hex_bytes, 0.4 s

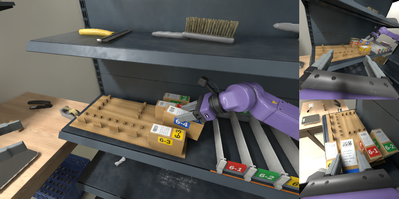R 132 346 407, -64 65 41, 45 -12 88, 47. L -366 296 254, 74 9 66, 67 0 -74, 94. Base. Head 0 34. Camera 1399, 0 57 82, 100 0 0

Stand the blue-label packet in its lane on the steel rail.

6987A448266885A88E86D800800800800800800000800800800800800
